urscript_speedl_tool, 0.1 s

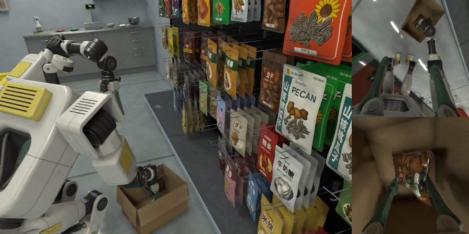R -214 1202 1250, -1 100 5, 60 5 -80, 75. L -366 513 1171, -6 99 -11, 88 0 -47, 124. Camera 1334, -2 43 90, 100 6 0

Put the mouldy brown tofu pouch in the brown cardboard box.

speedl(in_tool([0.007, -0.013, -0.172, 0.00, 0.00, 0.00]), a=5) # right
rq_move(50) # right
speedl(in_tool([0.000, 0.000, 0.000, 0.00, 0.00, 0.00]), a=5) # left
rq_move(0) # left
